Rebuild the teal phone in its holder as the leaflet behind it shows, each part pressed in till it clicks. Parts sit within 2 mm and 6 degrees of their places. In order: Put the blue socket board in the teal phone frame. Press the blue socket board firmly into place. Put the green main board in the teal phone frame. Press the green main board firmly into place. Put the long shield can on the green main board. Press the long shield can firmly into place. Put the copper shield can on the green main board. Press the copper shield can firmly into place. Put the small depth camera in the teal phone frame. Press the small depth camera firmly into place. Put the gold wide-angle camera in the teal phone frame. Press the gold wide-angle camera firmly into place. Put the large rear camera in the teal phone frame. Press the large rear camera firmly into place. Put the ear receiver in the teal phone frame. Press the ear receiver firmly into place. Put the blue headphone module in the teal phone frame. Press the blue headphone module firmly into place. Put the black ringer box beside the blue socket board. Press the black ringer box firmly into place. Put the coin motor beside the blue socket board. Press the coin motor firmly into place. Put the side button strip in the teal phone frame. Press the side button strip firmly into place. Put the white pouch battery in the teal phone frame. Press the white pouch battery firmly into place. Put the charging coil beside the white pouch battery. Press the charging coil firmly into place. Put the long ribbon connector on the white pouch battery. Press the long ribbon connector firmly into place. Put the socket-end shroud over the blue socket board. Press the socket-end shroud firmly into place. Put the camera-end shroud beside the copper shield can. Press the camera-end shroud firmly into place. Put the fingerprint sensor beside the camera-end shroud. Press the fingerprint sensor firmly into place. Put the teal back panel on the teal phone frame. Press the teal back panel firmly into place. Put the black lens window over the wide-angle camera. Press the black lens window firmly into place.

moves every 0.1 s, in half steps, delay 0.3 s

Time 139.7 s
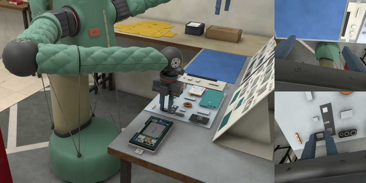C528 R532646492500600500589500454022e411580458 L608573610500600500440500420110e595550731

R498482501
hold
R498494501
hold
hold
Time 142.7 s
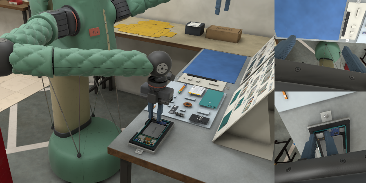C528 R520643471500600500589500454022e394580457 L608573610500600500440500420110e595550732

R499498503
R499500503
R498500501
R498500501
R498498501500500500510
R498498501500500500504
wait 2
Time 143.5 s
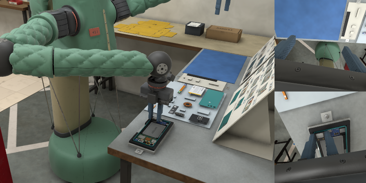C528 R520644471500600500589500454022e394580457 L608573610500600500440500420110e595550732

hold
R498492501
R498490501
R499492503
hold
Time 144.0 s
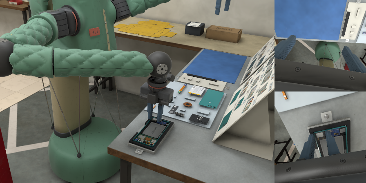C528 R520644471500600500589500454026e394580457 L608573610500600500440500420110e595550732

hold
R498496501
R500496500500500500474
R502498496
R505502493
R505504493
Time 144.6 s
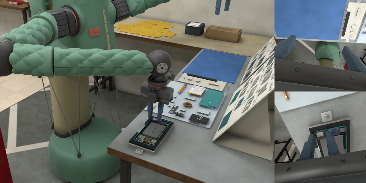C528 R520643471500600500589500454026e394580457 L608573610500600500440500420110e595550731

R502506499
R498508501
R497510502
R497516502
R498522501
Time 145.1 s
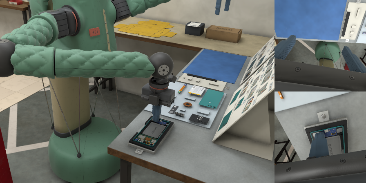C528 R521644470500600500589500454000e395580457 L608573610500600500440500420110e595550731

hold
hold
R497522502500500500500
hold
R497518502
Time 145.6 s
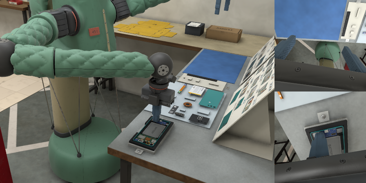C528 R521645470500600500589500454000e395581457 L608573610500600500440500420110e595550731

R498502504
R498484508500502500520e514490501
R505462532500520500500
R511446558500542500500
R518452582500556500500
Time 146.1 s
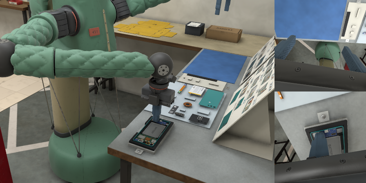C528 R521644470500600500589500454000e395581457 L608574610500600500440500420110e595550731

R520468590500562500500
R524478593500564500500e555482503
R525486594500564500500
R523492598500564500500
R522500596500564500500
